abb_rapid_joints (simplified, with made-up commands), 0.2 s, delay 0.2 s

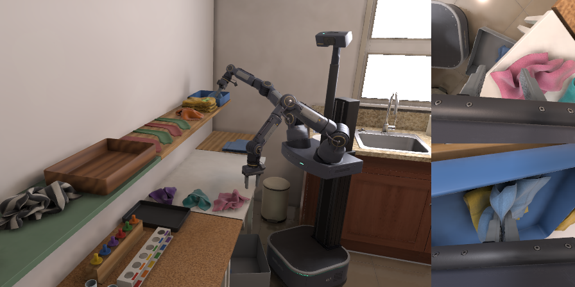R joints -105 -43 -104 23 -44 91 -13, 414 -729 1223, 55 3 -84, 49 80 34, 4. L joints -39 73 -50 83 39 47 -104, 535 99 872, 0 0 -100, 100 0 0, 55. Torso joints 593. Base. Camera 1331 1485 1670, -36 -87 -33, -93 38 1
T_ROB_R: MoveAbsJ [-104.7,-43.4,-104.4,23.1,-43.8,91.4,-12.6], v10, fine, tool0;
T_ROB_R: g_MoveTo 4.4;
T_ROB_L: MoveAbsJ [-39.0,72.6,-49.7,83.3,38.9,47.1,-103.7], v10, fine, tool0;
T_ROB_L: g_MoveTo 55.0;
Set_torso [592.8];
Set_base [0.0,0.0,0.0];

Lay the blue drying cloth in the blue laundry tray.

T_ROB_R: MoveAbsJ [-105.1,-43.5,-104.5,22.5,-43.9,91.7,-12.7], v20, fine, tool0;
T_ROB_R: g_MoveTo 12.4;
Set_base [0.0,0.1,0.0];
